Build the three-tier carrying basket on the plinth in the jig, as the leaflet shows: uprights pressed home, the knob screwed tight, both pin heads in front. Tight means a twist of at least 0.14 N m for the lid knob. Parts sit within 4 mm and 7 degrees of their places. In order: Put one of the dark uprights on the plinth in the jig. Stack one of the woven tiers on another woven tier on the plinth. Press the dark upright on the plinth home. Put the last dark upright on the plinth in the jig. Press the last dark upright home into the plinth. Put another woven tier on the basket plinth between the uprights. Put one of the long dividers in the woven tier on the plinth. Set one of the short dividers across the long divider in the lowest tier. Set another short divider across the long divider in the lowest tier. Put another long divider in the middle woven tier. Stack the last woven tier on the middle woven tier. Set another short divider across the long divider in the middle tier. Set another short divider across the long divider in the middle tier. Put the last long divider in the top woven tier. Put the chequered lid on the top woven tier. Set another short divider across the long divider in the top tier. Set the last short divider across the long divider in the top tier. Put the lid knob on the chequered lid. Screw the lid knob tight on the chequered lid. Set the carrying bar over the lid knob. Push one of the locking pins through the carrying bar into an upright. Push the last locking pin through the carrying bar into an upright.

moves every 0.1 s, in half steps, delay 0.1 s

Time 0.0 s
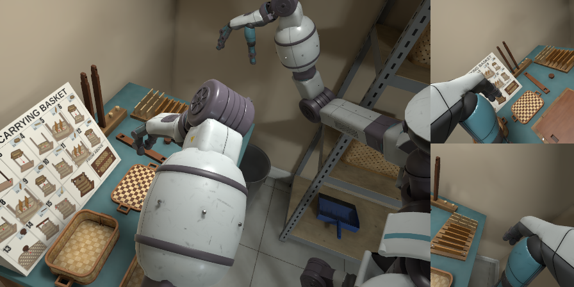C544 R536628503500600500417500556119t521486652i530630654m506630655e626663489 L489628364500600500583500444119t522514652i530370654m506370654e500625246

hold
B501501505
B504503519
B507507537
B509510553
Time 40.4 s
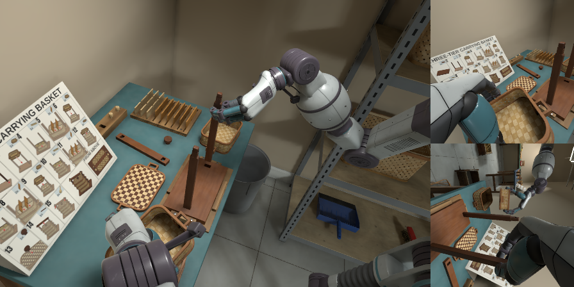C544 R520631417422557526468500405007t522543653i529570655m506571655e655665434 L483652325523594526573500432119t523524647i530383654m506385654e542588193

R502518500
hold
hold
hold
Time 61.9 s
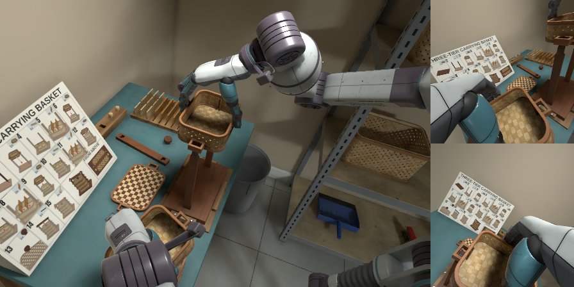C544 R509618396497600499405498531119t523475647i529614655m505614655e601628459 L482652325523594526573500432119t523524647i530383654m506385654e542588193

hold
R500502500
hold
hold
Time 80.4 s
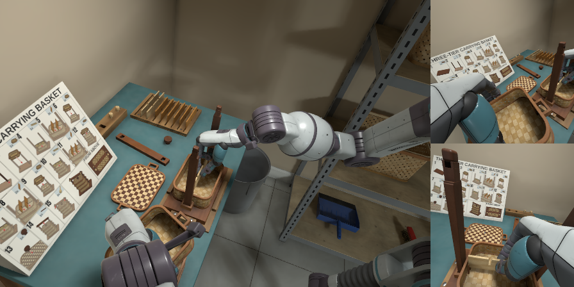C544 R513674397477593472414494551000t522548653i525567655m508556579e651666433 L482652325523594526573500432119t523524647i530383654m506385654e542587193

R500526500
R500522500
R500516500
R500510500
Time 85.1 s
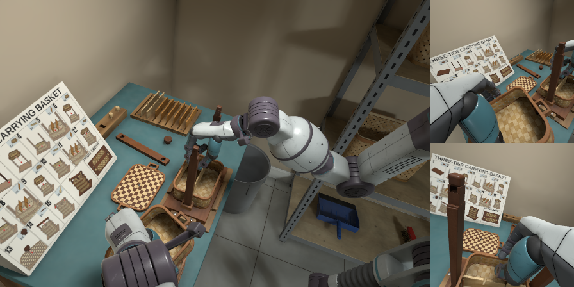C544 R508666398479596481415491551003t521541653i524575655m509555593e641675407 L482652325523594526573500432119t523524647i530383654m506385654e542587193

R449436551519500493500
R455446566515502494500
R464458583511502496500
R473470593509500497500
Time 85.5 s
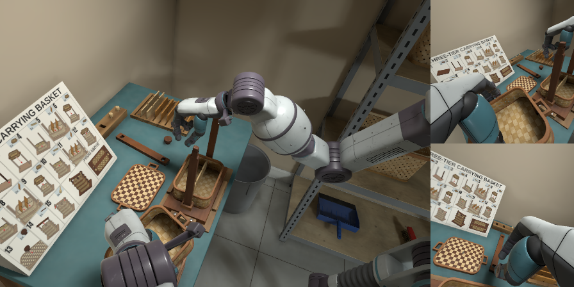C544 R497654409484599495414489550003t521541653i524575655m509555593e622668415 L482652325523594526573500432119t523524647i530383654m506385654e542587193

R478484600506500499500
R483494603504500499500
R489504604506500499500
R494512602506500499500
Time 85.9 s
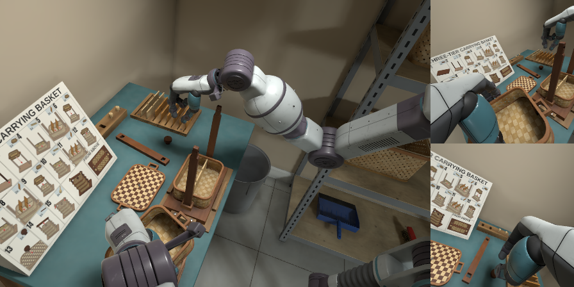C544 R492650433486599500414488550003t521541653i524575655m509555593e617663426 L482652325523594526574500432119t523524647i530383654m506385654e543587193

R498520601509500497500
R500526599511500498500
R505532596512502498500
R511538593515502496500
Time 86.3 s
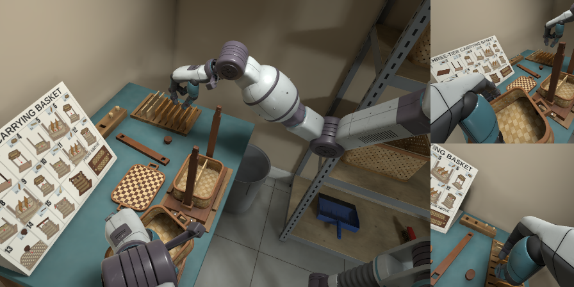C544 R491654455488599507414487549003t521541653i524575655m509555593e620659435 L482652325523594526574500432119t523524647i530383654m506385654e543587193

R519546580519500495500
R528554563521500493500
R536562540524502492500
R537560522526502492500
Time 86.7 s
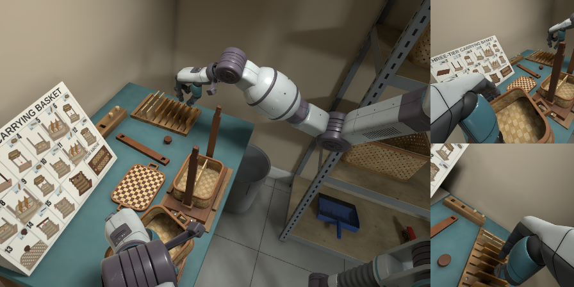C544 R496665471493598520413484547003t521541653i524575655m509555593e628657441 L482652325523594526573500432119t523524647i530383654m506385654e542587193

R529556509521500493500
R518548501513500496500
R509536497
R502524498
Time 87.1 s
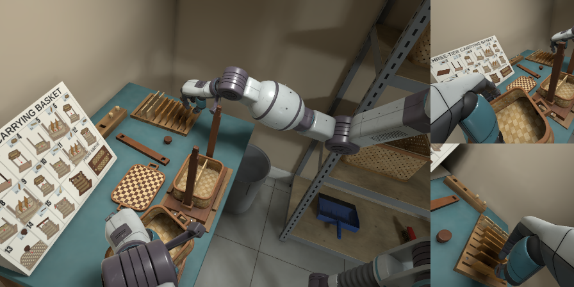C544 R501676473497595532413482546003t521541653i524575655m509555593e636659441 L482652325523594526574500432119t523524647i530383654m506385654e543587193

R500510500
hold
hold
hold
hold
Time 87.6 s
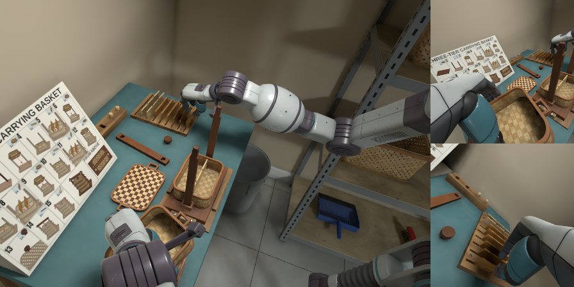C544 R501678473497595532413482546003t521541653i524575655m509555593e637660440 L482652325523594526573500432119t523524647i530383654m506385654e542587193

Re492516472
Re484530447
Re482532438
Re481528440
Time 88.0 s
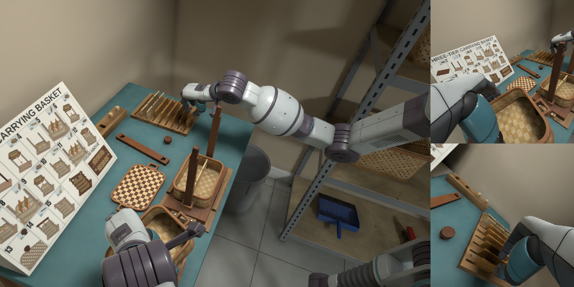C544 R501678473497595532413482546003t521541653i524575655m509555593e635663435 L482652325523594526573500432119t523524647i530383654m506385654e542587193

R500500500e479524440
Re484518451
hold
hold
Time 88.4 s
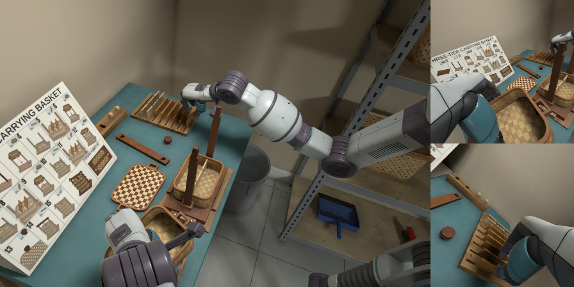C544 R501678473497595532413482546003t521541653i524575655m509555593e632668423 L482652325523594526573500432119t523524647i530383654m506385654e542587193

hold
R500510500
R500520502
R500532502
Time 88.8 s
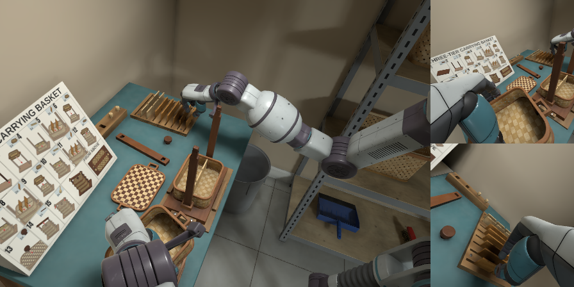C544 R501679474497595532413482546003t521541653i524575655m509555593e631668422 L482652325523594526573500432119t523524647i530383654m506385654e542587193

R498534502
R498530502
R496520501
hold
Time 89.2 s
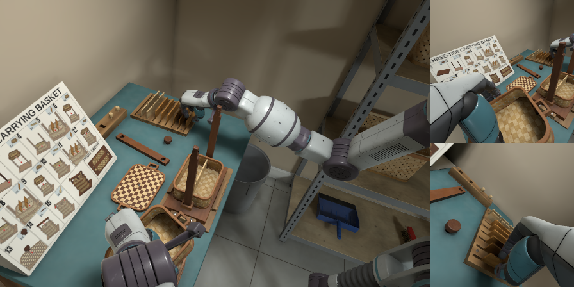C544 R501686474497595532413482546003t521541653i524575655m509555593e633669421 L482652325523594526573500432119t523524647i530383654m506385654e542587193

hold
hold
Rt500504500i500496500
Rt500505500i500495500
Rt500505500i501494500
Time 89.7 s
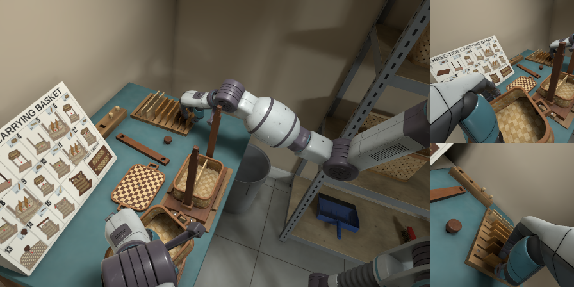C544 R501686474497595532413482546002t521542653i524574655m509555593e633669421 L482652325523594526573500432119t523524647i530383654m506385654e542587193

Rt500505500i501494500
Rt500505500i501495500
Rt500501499i500497499
Rt501504498i501494497m500500499
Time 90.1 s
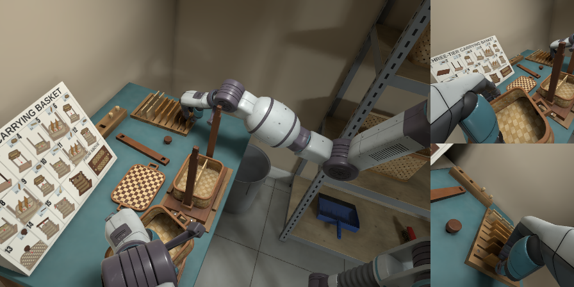C544 R501686474497595532413482546000t521547654i525568656m509555593e633669421 L482652325523594526573500432119t523524647i530383654m506385654e542587193

Rt501508497i501491497m500499496
R500496500t501512496i501494497
R500486500t501513496m500500496
R500468500t501511497m500500496
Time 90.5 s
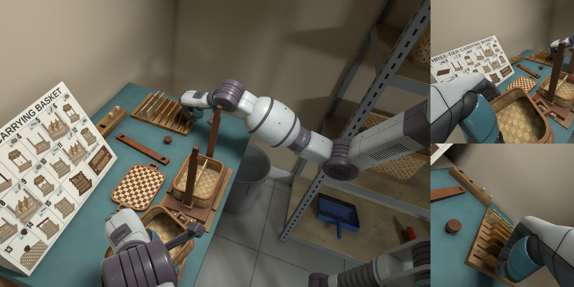C544 R501686474497595532413482546000t521545654i525564655m509554590e633669421 L482652325523594526573500432119t523524647i530383654m506385654e542587193

R500452502m500500496
R495438503500494498500
R489430508500486498500i501496498m500500496
R483422507500478500500
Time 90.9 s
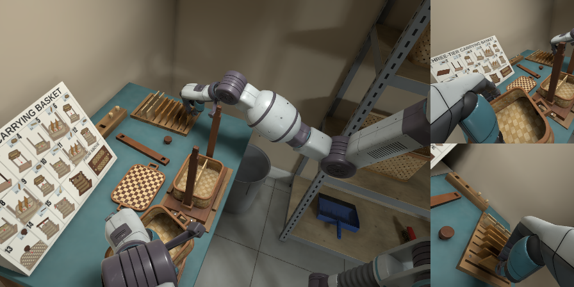C544 R501679474497595532413482545000t521545654i525564655m509554585e630668423 L482652325523594526573500432119t523524647i530383654m506385654e542587193

R477416502500470500500i501496498m500500496
R474420486498464498500
R471428467498462500500t502512497m500501498
R472442449498462500500
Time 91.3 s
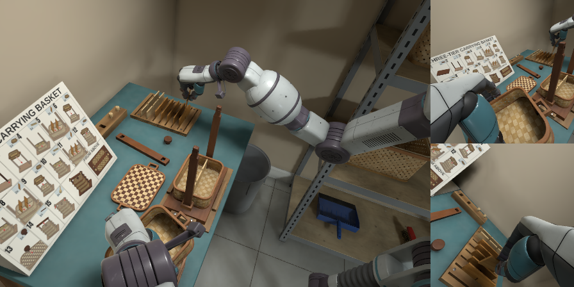C544 R495660474491594532405483525000t521545654i526564655m509554580e626661434 L482652325523594526573500432119t523524647i530383654m506385654e542587193

R475452431500462500500
R477460417500462500500
R480470408498462500500
R486476400498462500500t502512496i500496498m500501499
